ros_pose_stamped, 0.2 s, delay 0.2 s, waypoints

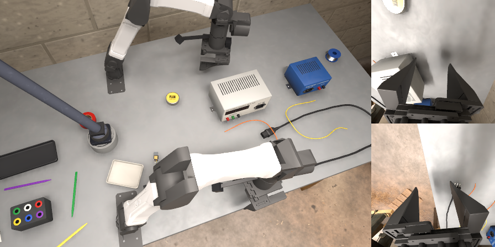R 401 -303 118, -5 -4 -100, -18 98 -3, 75. L 402 213 112, -1 -2 -100, 28 96 -2, 75. Camera 192 -452 915, 11 45 -88, 98 -19 2
right_pose: {position: {x: 0.4006, y: -0.3025, z: 0.1182}, orientation: {x: 0.089, y: -0.996, z: 0.017, w: 0.024}}
right_gripper: {position: 0.0750}
left_pose: {position: {x: 0.4025, y: 0.2135, z: 0.1121}, orientation: {x: -0.141, y: -0.990, z: 0.009, w: 0.003}}
left_gripper: {position: 0.0750}

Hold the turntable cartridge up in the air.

right_pose: {position: {x: 0.4032, y: -0.3113, z: 0.1185}, orientation: {x: 0.192, y: -0.981, z: 0.015, w: 0.026}}
right_gripper: {position: 0.0273}
left_pose: {position: {x: 0.3898, y: 0.1457, z: 0.1097}, orientation: {x: -0.275, y: -0.961, z: 0.005, w: 0.000}}
left_gripper: {position: 0.0380}
